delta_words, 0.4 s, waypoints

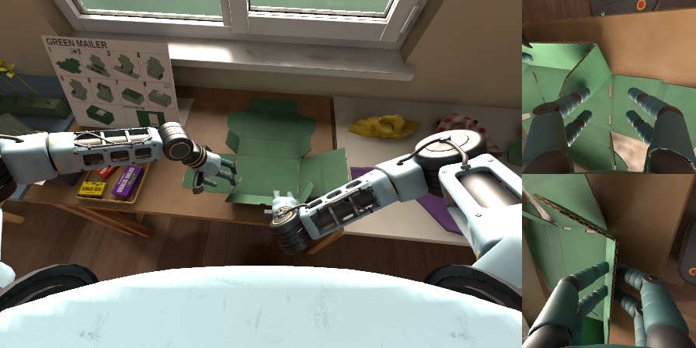R 63 620 225, 1 82 57, -2 57 -82, 0, tips 19 -5 130, 19 8 130, -19 6 130, -19 -7 129. L -118 601 304, 35 94 5, -94 34 9, 50, tips 19 33 131, 19 -33 131, -19 -33 131, -19 33 132. Base. Head 0 62. Camera 1443, 0 88 47, 100 0 0

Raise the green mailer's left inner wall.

R left 1 down 1 away 1 tipaway 0t500510496i500482490m500480488r500519489 L left 88 up 4 away 34 tipnear 3 cw 1 tipright 6 open 1t500500500i500499500m500499500r500500500 B500500500 E499500
